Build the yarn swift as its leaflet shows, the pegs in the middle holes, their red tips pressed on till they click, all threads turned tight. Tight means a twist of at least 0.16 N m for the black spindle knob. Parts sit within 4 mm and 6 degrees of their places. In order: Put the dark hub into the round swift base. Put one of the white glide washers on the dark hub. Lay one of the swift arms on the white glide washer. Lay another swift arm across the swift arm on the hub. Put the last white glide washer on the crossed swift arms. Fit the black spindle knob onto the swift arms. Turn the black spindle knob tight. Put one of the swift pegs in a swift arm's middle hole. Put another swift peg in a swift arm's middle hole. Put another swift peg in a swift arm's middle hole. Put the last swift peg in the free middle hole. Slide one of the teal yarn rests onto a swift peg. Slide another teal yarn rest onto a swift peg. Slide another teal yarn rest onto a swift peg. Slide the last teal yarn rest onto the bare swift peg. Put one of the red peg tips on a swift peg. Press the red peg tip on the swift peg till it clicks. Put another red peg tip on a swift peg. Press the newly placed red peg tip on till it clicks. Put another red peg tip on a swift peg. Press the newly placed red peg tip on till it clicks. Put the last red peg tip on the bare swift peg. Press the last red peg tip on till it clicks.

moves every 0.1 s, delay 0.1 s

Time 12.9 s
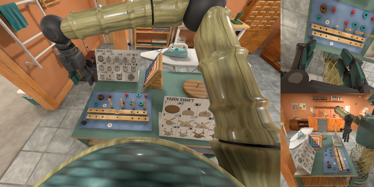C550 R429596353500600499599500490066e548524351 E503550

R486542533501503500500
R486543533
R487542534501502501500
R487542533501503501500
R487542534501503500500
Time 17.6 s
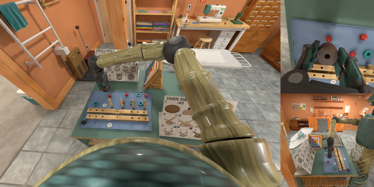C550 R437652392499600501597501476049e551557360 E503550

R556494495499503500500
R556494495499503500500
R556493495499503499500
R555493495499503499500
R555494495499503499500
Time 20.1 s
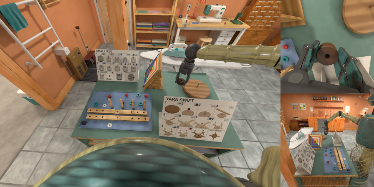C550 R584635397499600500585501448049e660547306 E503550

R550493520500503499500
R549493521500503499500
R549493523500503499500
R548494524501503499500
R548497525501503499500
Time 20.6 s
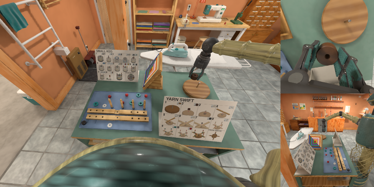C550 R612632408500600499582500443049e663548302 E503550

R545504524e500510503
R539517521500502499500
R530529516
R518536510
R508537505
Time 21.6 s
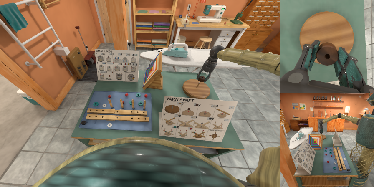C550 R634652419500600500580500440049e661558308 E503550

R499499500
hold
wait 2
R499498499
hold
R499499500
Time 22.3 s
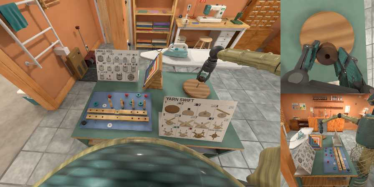C550 R634651419500600500580500440049e661558308 E503550

hold
hold
R499505499
R499510499
R499513499
R499513500
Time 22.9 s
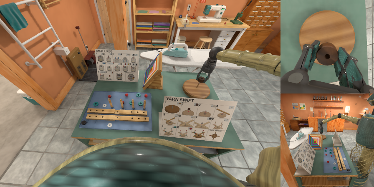C550 R634654419500600500580500440049e661560308 E503550

R499513500
R500513499
R500517499
R499522500
R499524500
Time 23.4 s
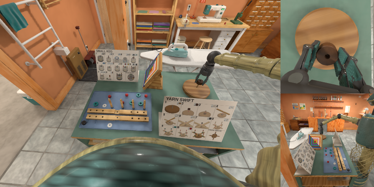C550 R634663419500600500580499440049e660563310 E503550

R499524500
R499519500
R498513500
R499506500
hold
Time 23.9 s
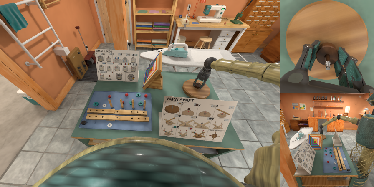C550 R634674419500600500580499440049e658567312 E503550

hold
R499499500500500500517
hold
hold
hold
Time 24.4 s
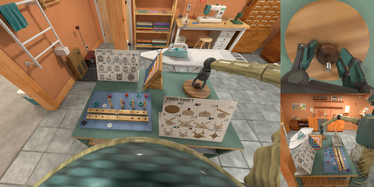C550 R634674419500600500580500440066e659567312 E503550

hold
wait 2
R499491500
R499482499
R497470498
R493462495
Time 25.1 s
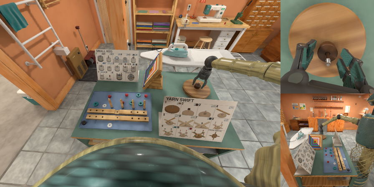C550 R634667419500600500580500440066e660564310 E503550

R484456490500499500500
R476457484500499500477
R467464478500498500500
R460474473499497501500
R456482471499496501500
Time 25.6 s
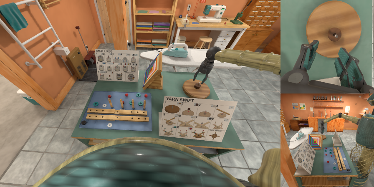C550 R620647410500600501582500443043e664554303 E503550

R454486471499496500500e503495494
R452489471499496500500e501495497
R451491472499496501500
R451491474499496500500
R450492475499495500500
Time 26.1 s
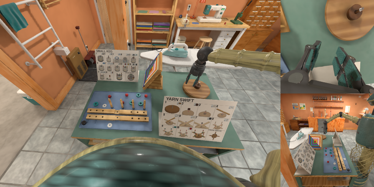C550 R595641395501600500586500449043e663550302 E503550

R448492476500495501500
R448493477500496501500
R447493479499496500500
R446494482499495500500e481492522
R446495484499495501500e480495523
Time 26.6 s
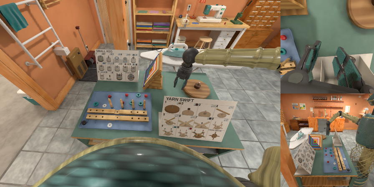C550 R568637384501600500590499457043e656544310 E503550

R447497485500495501500
R446497486500495501500
R445498487500495500500
R445499490499495500500
R445499491499495501500
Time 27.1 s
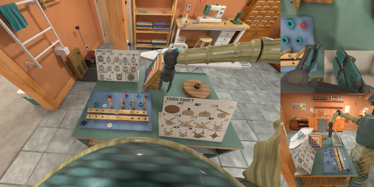C550 R539636377501600500594499465043e640540325 E503550

R445500493500495501500e463498529
R446501494500495501500e460500529
R445502496500495500500e456500529
R444502498500495500500
R445503499500495501500
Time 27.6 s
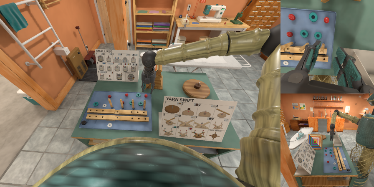C550 R509636374501600499597499474043e617539341 E503550

R445502499501496501500
R446503499501496501500
R445504500500495501500
R444504500500495500500
R444503500500496500500
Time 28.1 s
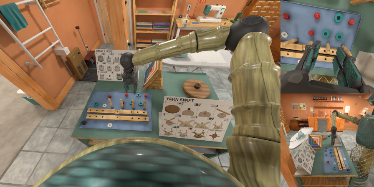C550 R480638374500600500598499482043e590540353 E503550

R445503499501496501500
R446503499501496501500
R446503499500496500500
R445504500500496500500
R445507500501496501500
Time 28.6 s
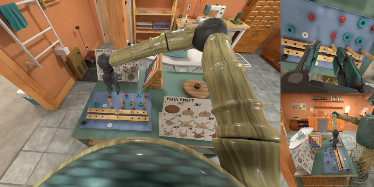C550 R450640374501600499599499490043e562544358 E503550

R447512500501496501500
R453522500501497501500
R461533500501498501500
R475544500
R487549500
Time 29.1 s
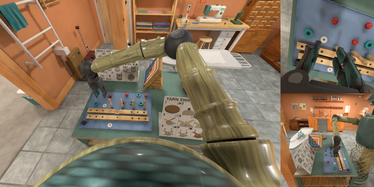C550 R427654374500600500600500494043e540556359 E503550

R496548500
R500543500
R501531500
R501520500500500500500
R501510500
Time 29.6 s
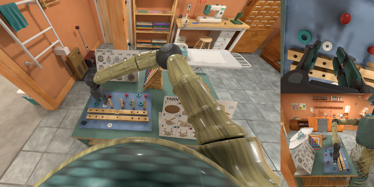C550 R426674374500600500600500494043e535568360 E503550

hold
hold
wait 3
R501500501
hold
R501500500
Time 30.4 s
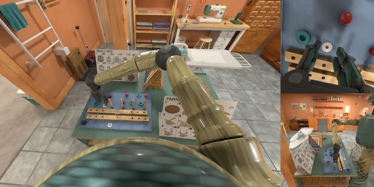C550 R426675374500600500600500494043e535568360 E503550

hold
hold
R499506500
R499512500
R499517500
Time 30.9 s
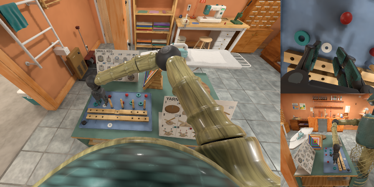C550 R426677374500600500600500494043e534570360 E503550

R499517500
R500516500
R500512500
R500507500
hold
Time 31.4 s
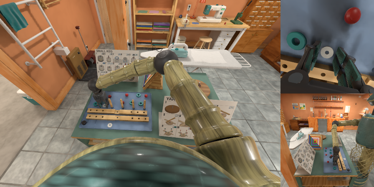C550 R426685374500600500600500494043e533575360 E503550

hold
R500500499500500500479
hold
hold
hold
hold
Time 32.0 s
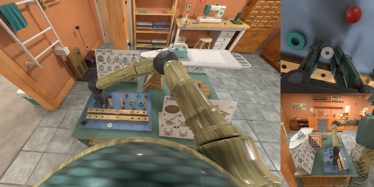C550 R426685374500600500600500494030e533575360 E503550

hold
R500492500
R500482500
R500470500
R501461500
R503452501
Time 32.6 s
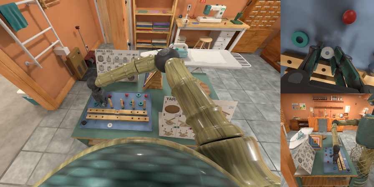C550 R426675374500600500600500494030e535568360 E503550

R506447501
R515449501
R526454503500501500500
R538464505500502500500
R547475505499503500500
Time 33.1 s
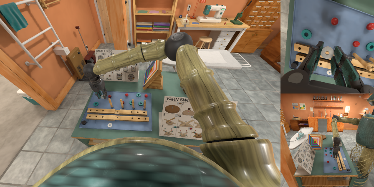C550 R434649375500600501600500494030e550551360 E503550

R552484506499504500500
R554488506499504499500
R555490506499504499500
R555491506499504499500
R556491506499505499500
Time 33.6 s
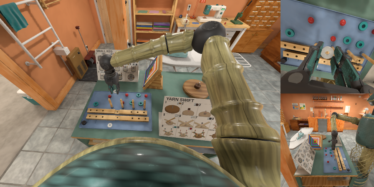C550 R462641378499600500599501487030e577544357 E503550

R555491506500505500500
R555490507500505500500
R554490506500504499500
R554490506499504499500
R554490506499505499500
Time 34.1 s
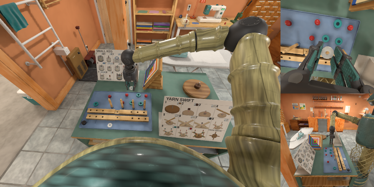C550 R491636381499600500598501479030e604539348 E503550

R554490506500505500500
R554490506500505500500
R553490507500505499500
R554491507499505499500
R554492508499505499500e540503474
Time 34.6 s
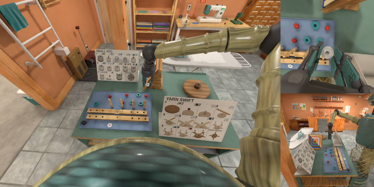C550 R521630384499600500595501470030e627537335 E503550

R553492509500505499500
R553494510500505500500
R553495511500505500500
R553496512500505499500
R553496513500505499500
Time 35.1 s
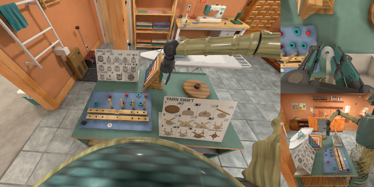C550 R550627390499600500592501461030e646540320 E503550

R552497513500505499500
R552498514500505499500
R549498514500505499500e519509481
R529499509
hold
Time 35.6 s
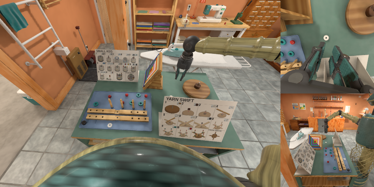C550 R577626397499600500588500452022e656543310 E503550

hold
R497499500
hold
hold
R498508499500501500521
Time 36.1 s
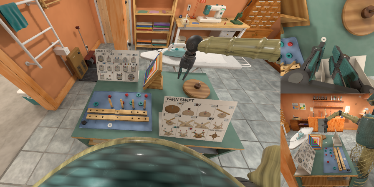C550 R578626397500600500588500453022e656543310 E503550

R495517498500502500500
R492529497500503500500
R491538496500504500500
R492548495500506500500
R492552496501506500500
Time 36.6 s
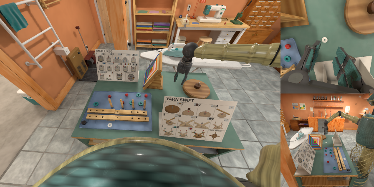C550 R575640396500600499585500448043e654548314 E503550

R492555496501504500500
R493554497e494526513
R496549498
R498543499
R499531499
